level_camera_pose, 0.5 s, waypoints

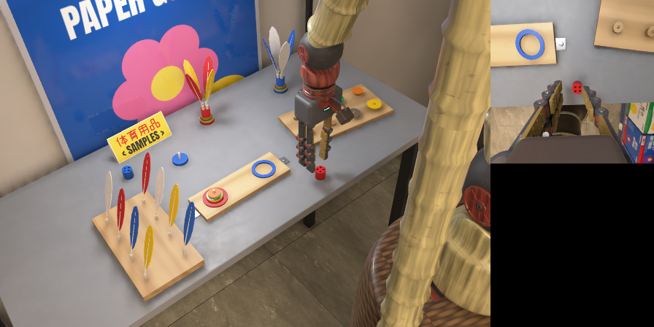R 103 803 837, -1 100 -1, 80 1 60, 37. Base. Camera 873, -5 70 72, 100 7 0
R526701459499600499580501560037 B500500500

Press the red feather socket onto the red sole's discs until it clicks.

R527702460500600500580500560037 B500501500
